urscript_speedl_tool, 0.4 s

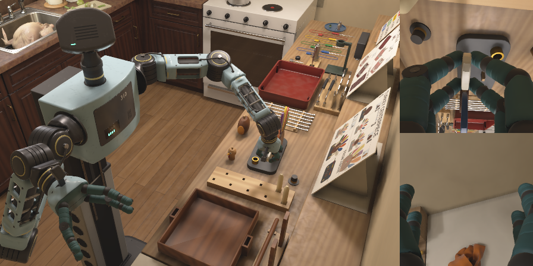R -196 618 487, 76 24 -60, -64 13 -76, 112, tips 19 -66 131, 19 66 131, -19 66 131, -19 -66 131. L 268 1026 1153, 15 94 32, -93 3 37, 3, tips 19 10 131, 19 -9 131, -19 -11 131, -19 8 131. Base. Camera 1168, 0 62 79, 100 1 0

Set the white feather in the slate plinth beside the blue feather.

speedl(in_tool([0.000, 0.000, 0.000, 0.00, 0.00, 0.00]), a=5) # right
rq_move(0) # right
set_thumb([0.000, 0.000, 0.000]) # right
set_index([0.000, 0.000, 0.000]) # right
set_middle([0.000, 0.000, 0.000]) # right
set_ring([0.000, 0.000, 0.000]) # right
speedl(in_tool([-0.015, -0.001, 0.016, 0.02, 0.00, -0.01]), a=5) # left
rq_move(255) # left
set_thumb([0.000, 0.000, 0.000]) # left
set_index([0.000, 0.000, 0.000]) # left
set_middle([0.000, 0.000, 0.000]) # left
set_ring([0.000, 0.000, 0.000]) # left
set_base([0.000, 0.000, 0.000])
